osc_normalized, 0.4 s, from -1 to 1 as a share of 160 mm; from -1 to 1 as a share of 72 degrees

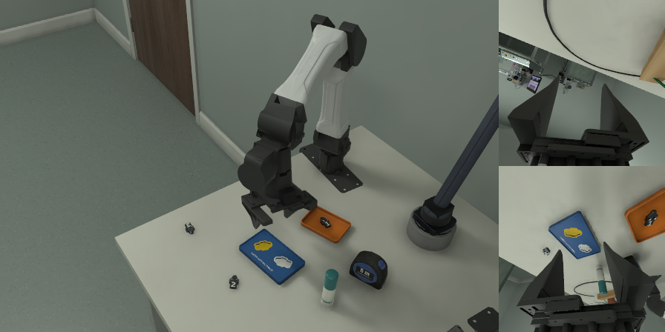R 330 -157 878, 4 24 -97, -100 5 -3, 72. L 287 310 919, 79 -9 -61, -5 98 -21, 75. Camera 726 465 1685, -36 -65 -67, -88 48 0

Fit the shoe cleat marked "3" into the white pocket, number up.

[0.537, -0.315, -0.063, -0.125, -0.015, -0.026, -0.91, 0.000, 0.000, 0.000, 0.000, 0.000, 0.000, -1.00]
